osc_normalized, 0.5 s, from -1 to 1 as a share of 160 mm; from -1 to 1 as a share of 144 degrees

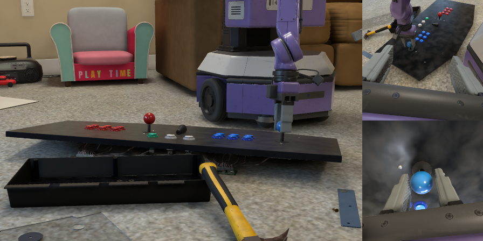R 504 -293 91, 10 -9 -99, 94 -32 12, 42. L 429 64 340, -7 -94 -32, -93 18 -33, 94. Camera 1527 -1069 389, -89 41 -22, 42 91 -1

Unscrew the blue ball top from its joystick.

[0.003, -0.002, 0.000, 0.001, 0.002, 0.000, 0.52, 0.000, 0.000, 0.000, 0.000, 0.000, 0.000, -1.00]
